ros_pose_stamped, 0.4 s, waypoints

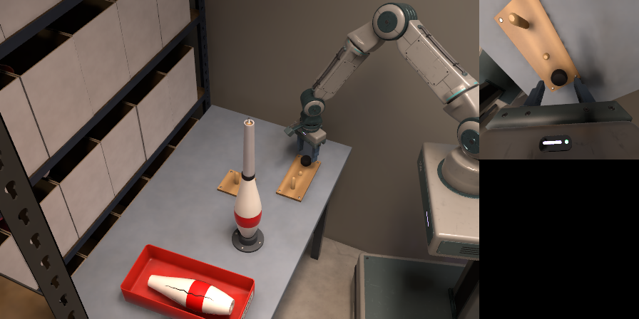R 498 -240 65, -1 0 -100, 72 -69 0, 59. Base. Camera 532 1065 1325, 11 -70 -71, -99 -15 -1
pose: {position: {x: 0.4980, y: -0.2400, z: 0.0648}, orientation: {x: 0.919, y: 0.393, z: -0.004, w: 0.001}}
gripper: {position: 0.0587}
base: {forward: 0.0000, left: 0.0000, turn_left: 0.000}

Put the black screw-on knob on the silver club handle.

pose: {position: {x: 0.4989, y: -0.2403, z: 0.0287}, orientation: {x: 0.919, y: 0.394, z: -0.005, w: 0.000}}
